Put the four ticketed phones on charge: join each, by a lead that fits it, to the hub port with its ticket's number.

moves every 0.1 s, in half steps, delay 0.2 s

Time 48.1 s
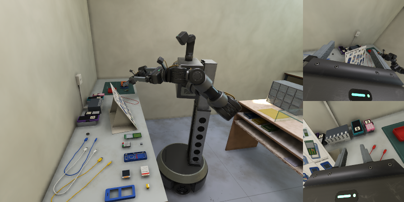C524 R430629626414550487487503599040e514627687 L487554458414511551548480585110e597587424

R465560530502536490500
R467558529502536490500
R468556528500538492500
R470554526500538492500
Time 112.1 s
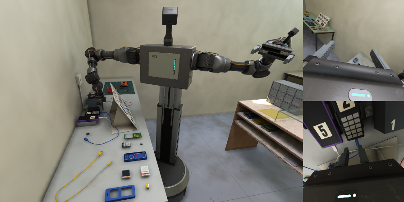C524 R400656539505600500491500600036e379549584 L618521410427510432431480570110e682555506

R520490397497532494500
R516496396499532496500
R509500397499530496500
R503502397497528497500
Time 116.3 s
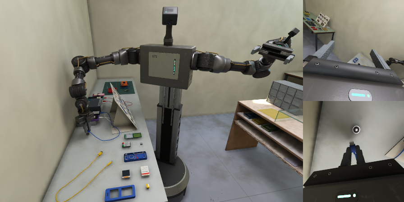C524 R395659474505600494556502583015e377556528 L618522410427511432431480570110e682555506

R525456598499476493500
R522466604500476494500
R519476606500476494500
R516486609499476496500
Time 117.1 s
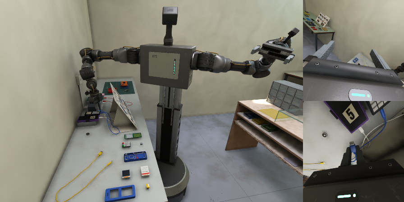C524 R404643520515599494523502597015e377548578 L618521410427511432431480570110e682555506

R497522606500480503500e545498596
R492526607501480504500e548500596
R490530604501480504500
R484536604501480507500
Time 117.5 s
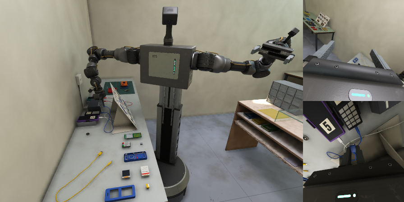C524 R403646540514599497510502600015e383547594 L618522410427511432431480570110e682555506

R480540600500478508500
R479544587501478510500e540498550
R479544570501480510500
R482542548501484507500
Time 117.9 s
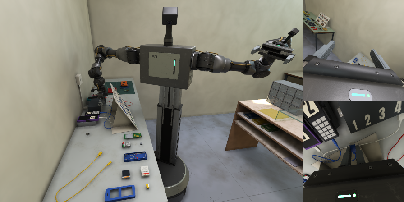C524 R400654563510599499494501600015e393545610 L618521410427511432431480570110e682555506

R487534524500490503500
R493520507500494503500
hold
R500500500500500500500
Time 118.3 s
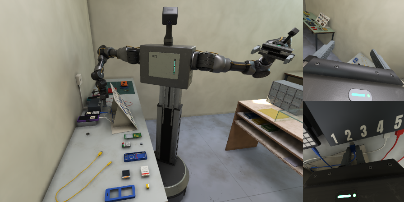C524 R396664574505600501482500598015e396547614 L618521410428511432431480570110e682555506

hold
hold
hold
R499500499
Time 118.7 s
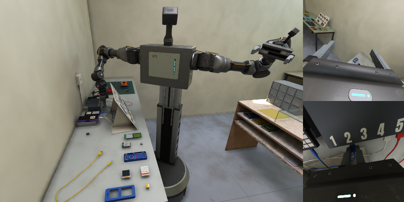C524 R396664574505600501482500598015e396547614 L618522410428511432431480570110e682555506

R496500499
R493498498
R490498498
R489500497
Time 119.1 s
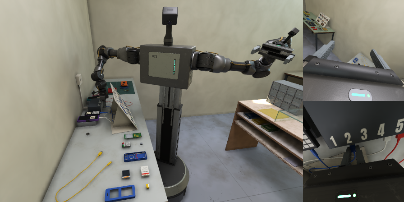C524 R395664574505600501482500598015e396547613 L618521410428511432431480570110e682555506

R489500497
R489500497
R489500497
R486500497
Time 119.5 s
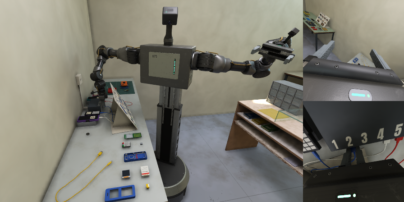C524 R394664573505600501482500598015e395547613 L618522410427511432431480570110e682555506

R483500497
R479500495
R476500495
R479500495
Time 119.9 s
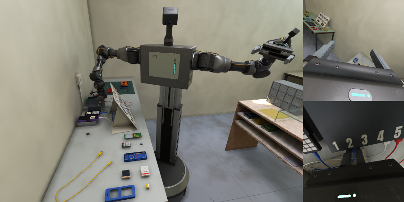C524 R393664573507600501481500598015e394547612 L619522410427510432431480570110e682555506

R476500495
hold
R496502499500500500500
R496502499500500503500
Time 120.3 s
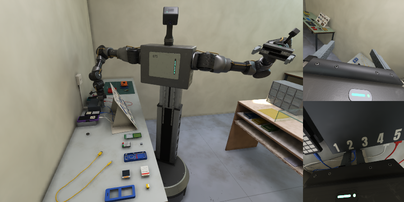C524 R392664573508600501481500598015e394547611 L619522410427510432431480570110e682555506

hold
hold
hold
R496502499499500501500
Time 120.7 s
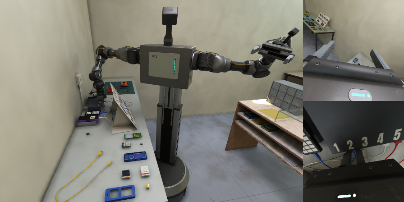C524 R392664573507600501481500598015e394547611 L618521410427511432431480570110e682555506

R496500499497500503500
R497500497499500504500
R500500500
R501500499
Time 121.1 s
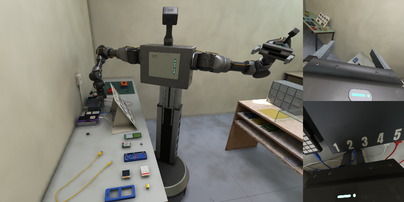C524 R392664573506600501481501598015e394547612 L619522410428511432431480570110e682555506

R503500500
hold
hold
hold
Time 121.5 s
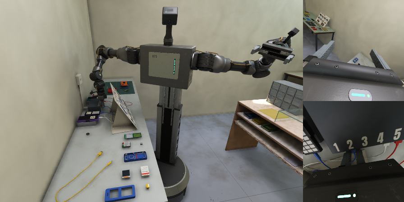C524 R392664573505600501481500598015e394547612 L618521410428511432431480570110e682555506

R501500499499500499510
R501500499499500499509
hold
hold
hold
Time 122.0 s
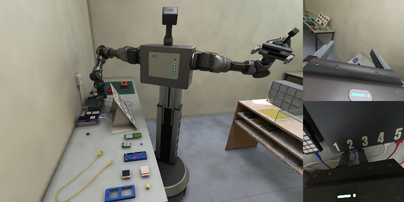C524 R392664573505600500481501598024e395547612 L618522410428511432431480570110e682555506

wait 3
R509474494503512497500
R519452485504526493516
R529452469502534490500
R538464455500536489500e493500493
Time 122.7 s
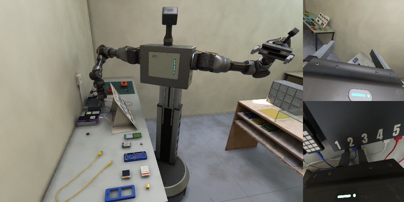C524 R393660572507600501487500599024e395546613 L618521410428511432431480570110e682555506

R539476443502538487500e481508480
R539482434500538489500e474510464
R538488424500538492500e466512450
R538492419502538493500e459512440
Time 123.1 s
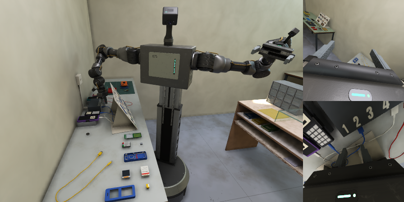C524 R401653562515599498515499599040e394545611 L619521410428511432431480570110e682555506

R538494407502538493500e451512420
R536494402501538496500e449508407
R536498396501538496500
R532500392501538499500
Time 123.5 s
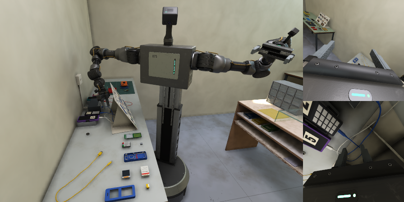C524 R409651544518598495541497591040e385547598 L618521410428511432431480570110e682555506

R532500389503538500500
R527500390503536500500
R523502389503534500500
R522504390504532501500
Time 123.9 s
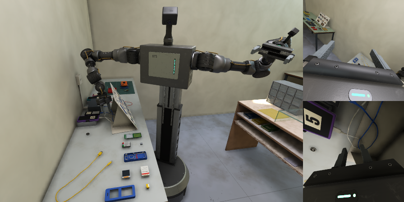C524 R416651520517598492564495576040e375550573 L618521410428511432431480570110e682554506

R520504389504532501500
R519504387504532501500
R516504387504530501500
R513504387504530504500
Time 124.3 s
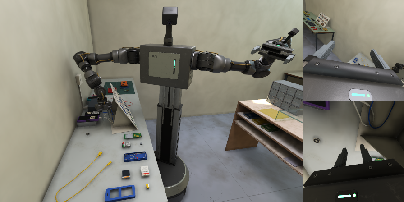C524 R421652497514599491581494559040e374553544 L618522410428511432431480570110e682554506

R512504388504532504500e533498387
R512504388504534504500
R509506391504534504500
R508508393503534503500
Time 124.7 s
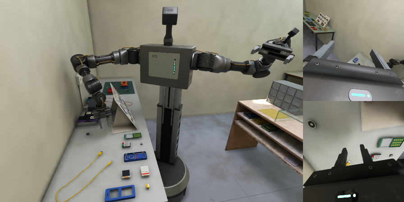C524 R424653469509599492593494535040e382554513 L618522410428511432431480570110e682555506

R505508393503536503500
R502510393503538506500e558508416
R502512398501538504500e559508423
R500514411500538506500
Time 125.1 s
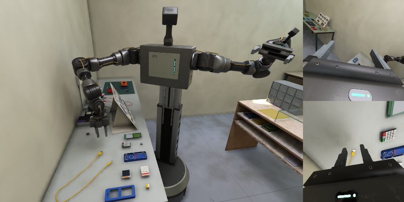C524 R426655449505600493599495512040e390556499 L618521410428511432431480570110e682555506

R499522426500538506500
R497526445499534504500
R496518470499522501500
R497506491
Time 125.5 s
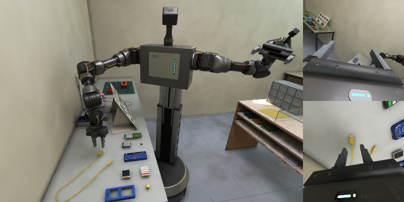C524 R426659431500600494599499484040e402559485 L619522410428511432431480570110e682555506

hold
hold
hold
hold
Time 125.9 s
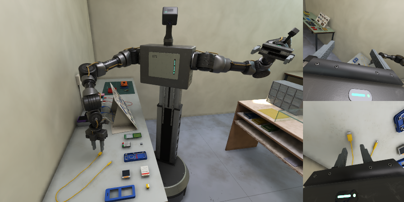C524 R426660428499600493597499477040e406561482 L618521410428511432431480570110e682555506

R497520508501506501488
R494540517501510501500
R494548520499512501500
R494544517499510501500
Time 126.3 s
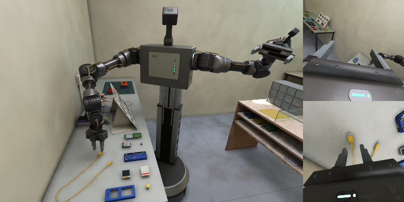C524 R425665430498600494597500474028e406564483 L619522410428511432431480570110e682555506

R498538513500506500500
R499530504
R501520501
R500510500
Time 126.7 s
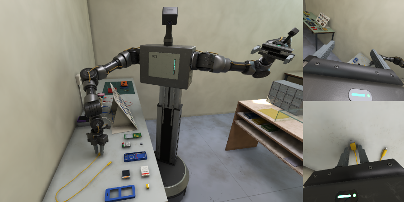C524 R424672432498600493595500469028e406569484 L618521410428511432431480570110e682555506

hold
R499502501500500500472
hold
hold
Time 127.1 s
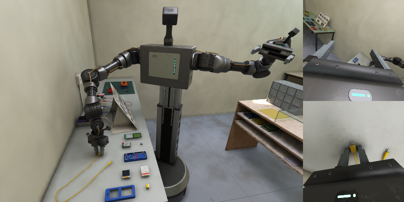C524 R425674432498600493595500469028e407571484 L619522410428511432431480570110e682555506

hold
hold
hold
R497476517503488500500e486472503
R494450539506476500500e466454516
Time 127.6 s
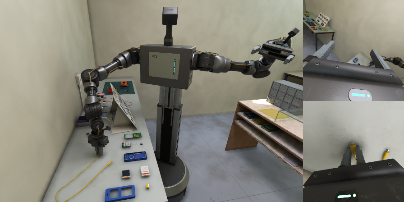C524 R425674432498600493595500469015e407571484 L619522410428511432431480570110e682555506

R490438562508468500500e453448532
R486444583508466500500e447454543
R483450594508464500500e444456554
R481456601506462500500e442458564
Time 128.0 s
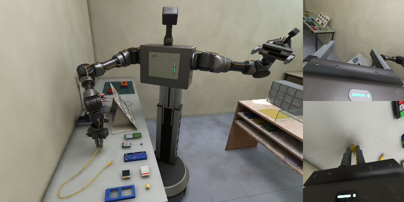C524 R423664442498600497599502487015e401563488 L618522410427511432431480570110e682554506

R480460603503462500500
R481464604500464497500
R483468603497464497500
R481470607497464497500
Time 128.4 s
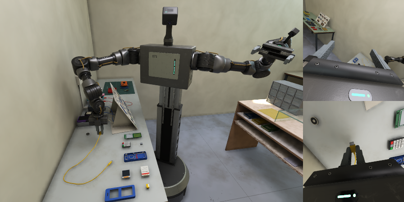C524 R419655463498600499599502514015e388555501 L618522410427511432431480570110e682555506

R481474604497466497500
R483478606496466496500
R483480606494466494500e469484630
R483482606494468494500
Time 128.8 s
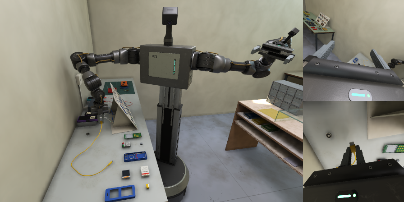C524 R415649486501600496592501539015e378551523 L618521410427511432431480570110e682555506

R482486609496468493500
R482488609497466494500
R482490609497466494500
R482494609499466496500
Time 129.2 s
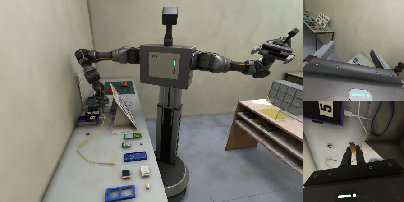C524 R411646509507600493580498560015e373548552 L618522410427511432431480570110e682555506

R482498609499464496500
R482502609500464497500
R480506609499462499500
R480510609500462500500e562502610
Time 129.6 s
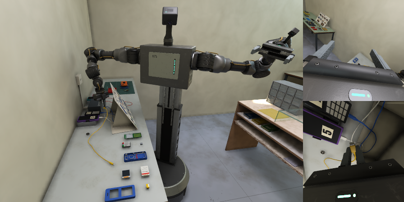C524 R407645532512599494562497579015e378548583 L618521410427511432431480570110e682555506

R480514606501462501500
R481518596500462503500
R480522592501460504500
R480526586500460506500e547494552
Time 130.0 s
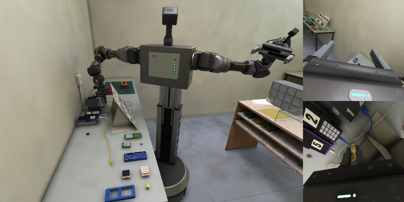C524 R403647555513599497538498593015e391548607 L618521410427511432431480570110e682555506

R480528575500462506500e542502543
R482532568500462506500
R479540556497462506500
R481544546497462506500
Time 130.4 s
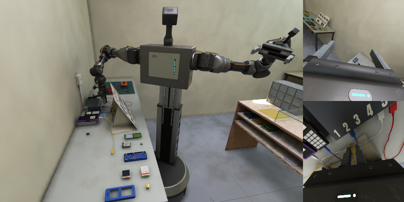C524 R399653572510599500510499599015e401547619 L618521410427511432431480570110e682555506

R484542529499470504500
R490536515499478501500
R494522506500486500500
hold
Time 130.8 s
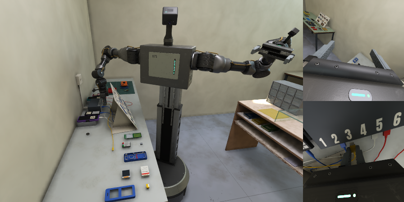C524 R395662581507600501486500599015e404548622 L618521410427511432431480570110e682555506

R500500500
hold
hold
hold
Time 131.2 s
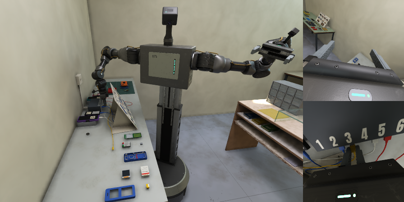C524 R395664581507600501481500598015e402549620 L618522410428511432431480570110e682555506

R499500499
hold
R496498499
R493498498
R490500498
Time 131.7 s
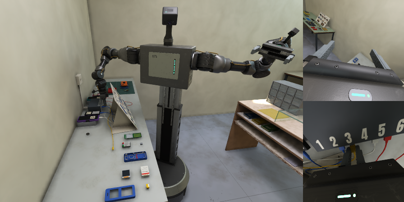C524 R394664581507600501482500598015e402549620 L618521410428511432431480570110e682555506

R489500497
R489500497
R487500498499500501500e504504504
R487500498
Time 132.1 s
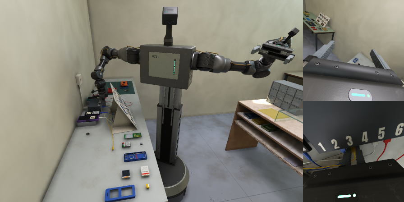C524 R393664581507600501482500598015e401549619 L618522410428511432431480570110e682555506

R486498497
R483498497
R479500495
R477500494
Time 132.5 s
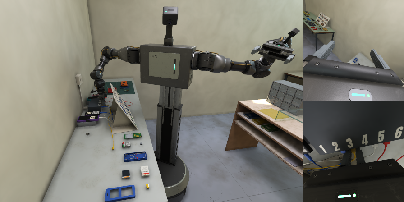C524 R392664581508600501482501598015e401550619 L619522410427510432431480570110e682554506

R479500495
R477500494
hold
hold
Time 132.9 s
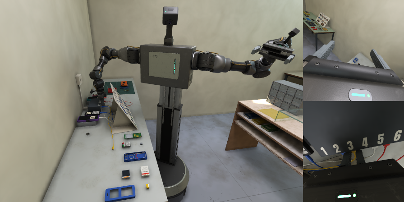C524 R390664581509600501481501598015e400550618 L619522410427510432431480570110e682554506

hold
R486500497
R494500497
R499500499
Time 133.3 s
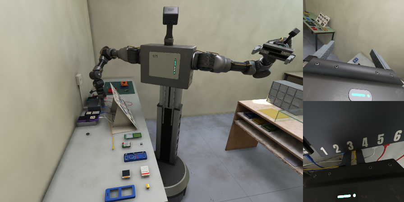C524 R390664581509600501481501598015e400550618 L619522410427510432431480570110e682554506

R503498497
R504498499
hold
hold
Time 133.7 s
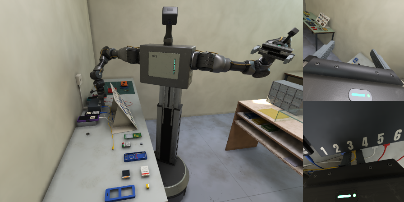C524 R390664581507600501482500598015e401549619 L618521410428511432431480570110e682554506

R503498497
R500498497499500499510
R500498497499500499509
R501498499500500500500
hold
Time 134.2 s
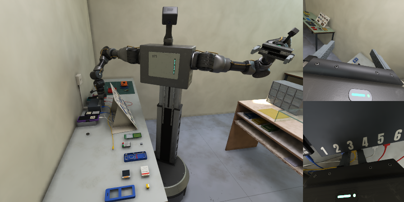C524 R390664580507600501482501598025e401549619 L618521410428511432431480570110e682554506

hold
R500500500
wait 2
R503472489501492499500e501494501
R510444473501484496516
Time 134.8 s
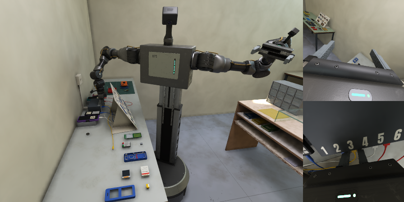C524 R390664580507600501482501598024e401549619 L618521410428511432431480570110e682554506

R521430444500476494500
R531432428502472490500
R536444413504470487500
R537458406506468489500
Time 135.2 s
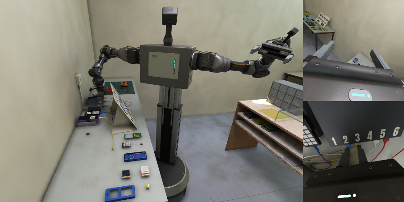C524 R393654575509600502472500596028e400546618 L618521410428511432431480570110e682555506

R536472402506468492500
R537482400504470493500
R540490397504472493500
R541496399503472494500
